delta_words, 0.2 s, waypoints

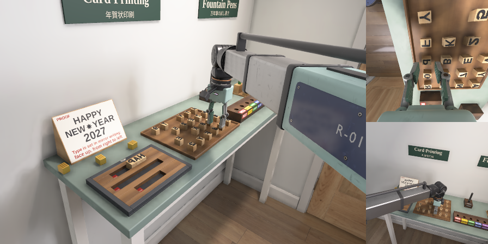R 136 381 783, 0 100 0, -80 0 60, 36. Base. Camera 434, 2 44 90, 100 -5 0

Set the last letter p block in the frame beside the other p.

R down 4 tipaway 0 B500500500
